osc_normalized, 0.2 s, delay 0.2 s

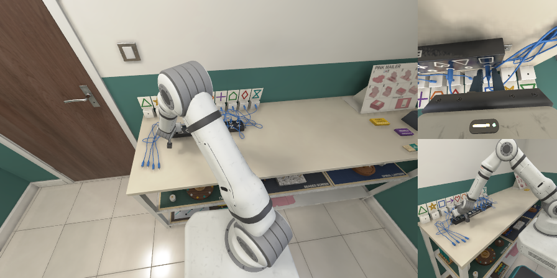R 650 295 55, 76 3 -64, -4 100 1, 19. Base. Camera 1 143 687, 64 -6 -76, -9 -100 0

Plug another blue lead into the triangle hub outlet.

[-0.079, 0.007, 0.087, 0.094, 0.089, 0.021, 0.66, 0.000, 0.000, 0.000]
